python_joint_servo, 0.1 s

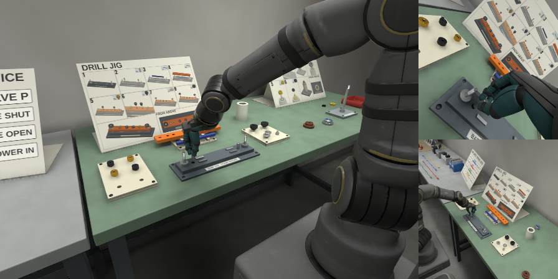R joints 51 -2 72 125 -30 23 46, 450 125 56, 0 0 -100, 100 -1 0, 3, tips 13 33 104, 20 47 105, 5 48 105. Torso joints 431. Base. Camera -49 383 369, 76 -48 -44, -53 -85 0
arm.servo_j([0.892, -0.031, 1.260, 2.187, -0.524, 0.409, 0.807])
arm.gripper.move(0.003)
arm.move_thumb(0.013, 0.033, 0.104)
arm.move_index(0.020, 0.047, 0.105)
arm.move_middle(0.005, 0.048, 0.105)
torso.move(0.431)
base.move(0.000, 0.000, 0.000)

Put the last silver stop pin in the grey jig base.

arm.servo_j([0.896, 0.016, 1.282, 2.191, -0.651, 0.417, 0.918])
arm.gripper.move(0.000)
arm.move_thumb(0.014, 0.038, 0.102)
arm.move_index(0.019, 0.043, 0.104)
arm.move_middle(0.005, 0.046, 0.104)
